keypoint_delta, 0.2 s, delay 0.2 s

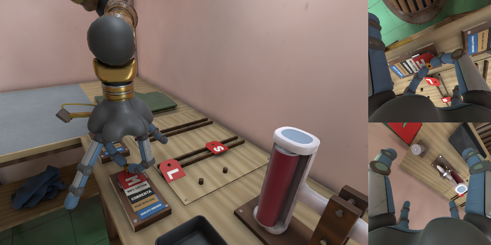R 311 48 141, 0 100 0, -48 0 87, 195, tips 0 -110 179, 109 0 179, 0 109 179, -109 0 179. L -124 325 393, 0 100 0, -83 0 56, 13, tips 0 16 162, 137 0 165, 0 -17 162, -137 0 165. Camera 365, 1 45 89, 100 -3 0

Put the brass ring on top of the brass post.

R500500500500500500500500500 L501502500503501498495501503t500498500i500500500m500501499r497500497
